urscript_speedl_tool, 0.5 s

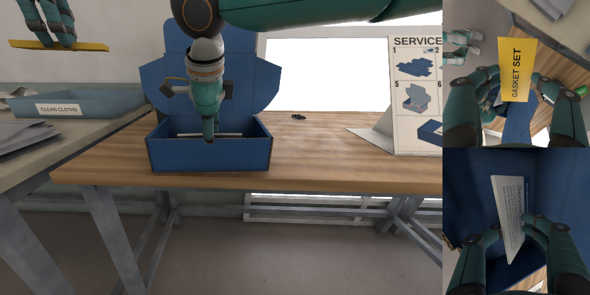R -26 143 366, 0 90 44, -1 -44 90, 17, tips 0 -18 145, 12 16 146, -12 17 146. L -269 -42 339, 0 100 0, -37 0 93, 51, tips 0 34 145, 12 -34 147, -12 -34 147. Base. Head -1 26. Camera 196, 0 44 90, 100 0 0

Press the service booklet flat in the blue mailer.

speedl(in_tool([-0.001, -0.016, 0.022, 0.34, -0.01, 0.00]), a=5) # right
rq_move(183) # right
set_thumb([0.000, -0.020, 0.002]) # right
set_index([0.000, 0.017, 0.001]) # right
set_middle([0.000, 0.017, 0.001]) # right
speedl(in_tool([0.000, 0.000, 0.000, 0.00, 0.00, 0.00]), a=5) # left
rq_move(182) # left
set_thumb([0.000, 0.000, 0.000]) # left
set_index([0.000, 0.000, 0.000]) # left
set_middle([0.000, 0.000, 0.000]) # left
set_base([0.000, 0.000, 0.000])
set_head([0.00, 0.00])
